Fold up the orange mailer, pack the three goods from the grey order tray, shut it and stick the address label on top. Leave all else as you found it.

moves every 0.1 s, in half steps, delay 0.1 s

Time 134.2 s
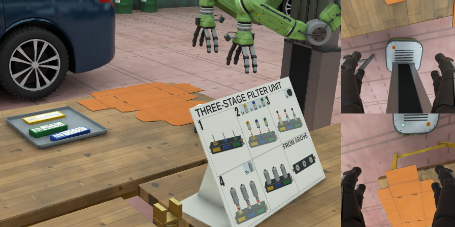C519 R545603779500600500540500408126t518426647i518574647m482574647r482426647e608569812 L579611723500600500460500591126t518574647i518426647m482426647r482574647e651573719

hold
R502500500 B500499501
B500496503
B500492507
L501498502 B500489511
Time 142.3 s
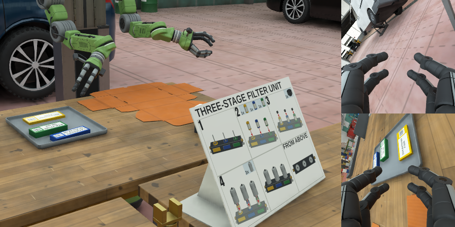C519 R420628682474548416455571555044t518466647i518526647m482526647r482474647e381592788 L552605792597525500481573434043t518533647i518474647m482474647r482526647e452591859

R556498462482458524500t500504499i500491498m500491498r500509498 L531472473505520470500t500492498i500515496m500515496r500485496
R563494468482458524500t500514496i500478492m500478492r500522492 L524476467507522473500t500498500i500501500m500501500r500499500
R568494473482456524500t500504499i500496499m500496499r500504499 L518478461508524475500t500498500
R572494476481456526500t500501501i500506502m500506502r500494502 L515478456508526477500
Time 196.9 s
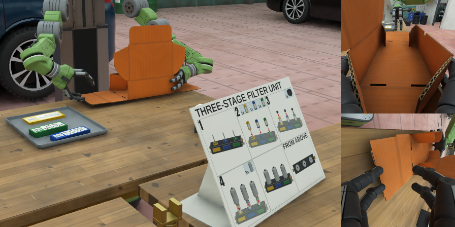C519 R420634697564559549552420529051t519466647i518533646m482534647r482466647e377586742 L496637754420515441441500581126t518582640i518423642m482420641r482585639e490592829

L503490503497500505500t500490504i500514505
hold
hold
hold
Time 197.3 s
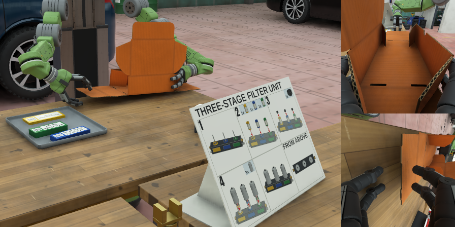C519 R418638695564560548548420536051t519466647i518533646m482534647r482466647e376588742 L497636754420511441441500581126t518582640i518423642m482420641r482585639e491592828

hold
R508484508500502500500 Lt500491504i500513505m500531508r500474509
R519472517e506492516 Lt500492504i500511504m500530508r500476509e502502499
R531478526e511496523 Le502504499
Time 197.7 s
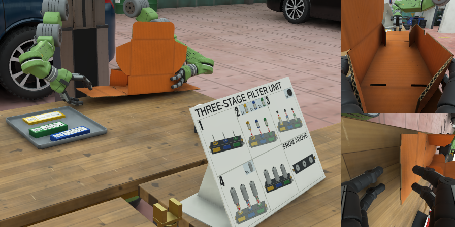C519 R419637696564560547549420536051t519466647i518533646m482534647r482466647e376588743 L497636754420511441441500581126t518582640i518423642m482420641r482585638e491592828

R536488531500500498500 Lt500493503i500509504m500528508r500477509
R527486523501500496500 L498504501501500496500i500509503
R517474514503500495500 L496508499503500495500i500508503m500527508r500476509
R522460518506500493500 L494512499504500493500t500493503
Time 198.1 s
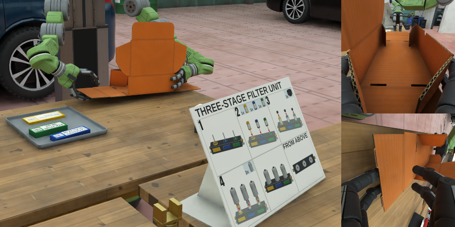C519 R425633701565560547548420536052t519466647i518533646m482534647r482466647e379588748 L497636754420512442441500581126t518583640i518422642m482420641r482585638e490592829

R535446527509500490500 L494514501506500493500t500495502i500506502m500520506r500482507
R547430536510500486500 L496512501506500493500t500498501i500502501m500507503r500494503
R556420542510500484500 L496512501506500493500t500501500i500499500m500499500r500501500
R564426550512498482500 L498510501t500501499m500499499r500501499
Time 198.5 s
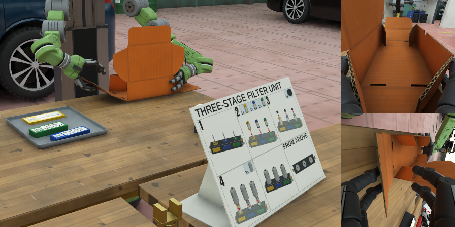C519 R432622706569553550543415531052t519466647i518533646m482534647r482465647e380585752 L496639753420518442441500581126t519584639i518422641m482420641r482586638e489593829

R570438552515498479500 Lt500501499i500499501m500499499r500501499
R570458552518500478500 Lt500501499i500500501m500499499r500501499
R568474551518500476500 L495502503500500500500i500496498m500495498
R562490548518500476500r500502500 Lt499494504i500506503m500503502r500493504
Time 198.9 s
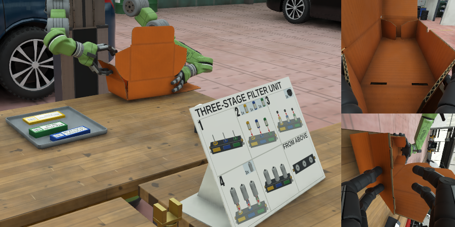C519 R446609716574539554532408523053t519465647i518534646m482534647r482464647e383585758 L497640753421521442441500581126t519589636i518415639m482417639r482590636e489593829

R554504542518500476500t500501500i500498500m500498500r500501500 Lr500494504
R538514530516500477500t500506499i500491499m500490499r500510499 Li500511506m500505503r500493504
R533522526515500479500i500490498m500490498 Lt500492505i500510505
R529528525512500482500i500490498m500490498r500510499 L484502490
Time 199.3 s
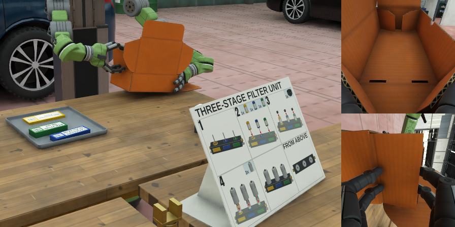C519 R455607723579522558518403513052t519466645i518534647m482534647r482464646e385588761 L498640755421520442441500581126t518592634i518410635m482416639r482589636e490593829

R524530527t500502501i500491498m500491498r500508500
R521530524509502490500t500502501i500490498m500490498r500509499
R519530523t500500502i500492499m500492499r500506501
R518528521t500499502i500494499m500494499r500505501
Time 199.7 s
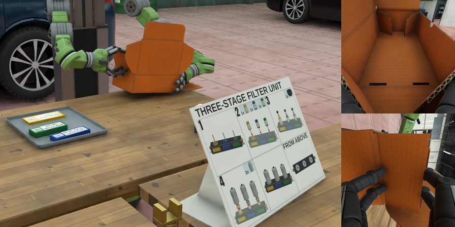C519 R457611723579516558513401510043t519472643i518530645m482531646r482469644e385590760 L499640755420519442441500581126t517594633i518410635m482415639r482590635e491592829

R514528520506500493500
R510528517505500497500
R507526514502502500500
R500522510497502505500
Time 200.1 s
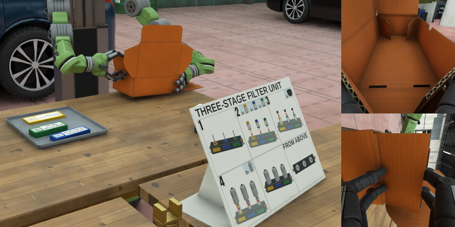C519 R456615723579517559514401510043t519472644i518530645m482531645r482469644e385590759 L498640755420519442441500581126t517594633i518410635m482414639r482592635e491592829

R495522505493500511500
R492526500493500513500
R488528497491500512500i500496500
R488532497493500511500m500496500 Li500508505r500491505
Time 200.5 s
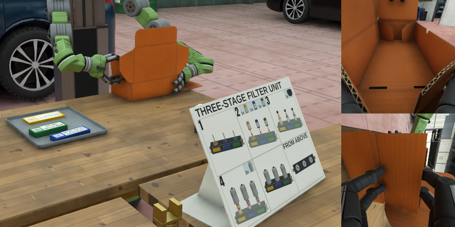C519 R454620721577528557523404517041t519471645i518527645m482528645r482468645e385590759 L497640754420520443442500581126t518591635i518412636m482415639r482592635e490593829

R490536500496500509500 Lt501494504i500505504
R494540501496502507500t500503501i500493500m500492500r500503501
R495538503494500509500t500506500i500492499m500492499r500500502 Lt500495503
R499528506490500516500m500492499r500503500 Lt500497502i500504502m500502501r500495503
